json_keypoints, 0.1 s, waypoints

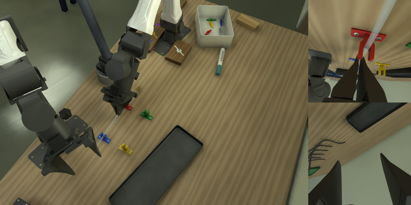R 243 -320 161, 75 -6 -66, 30 92 25, 75. L 147 -109 26, 11 -63 -77, 98 18 0, 4. Camera 518 -417 827, -32 43 -84, 78 63 3
{"right": {"points": [153.3, -312.6, 240.0, 228.8, -364.0, 148.7, 257.5, -276.7, 172.8]}, "left": {"points": [133.1, -33.6, 118.6, 158.8, -106.6, 26.1, 134.8, -111.0, 26.1]}}

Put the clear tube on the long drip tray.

{"left": {"points": [133.1, -28.3, 126.2, 156.7, -102.1, 34.0, 137.0, -105.7, 34.1]}}
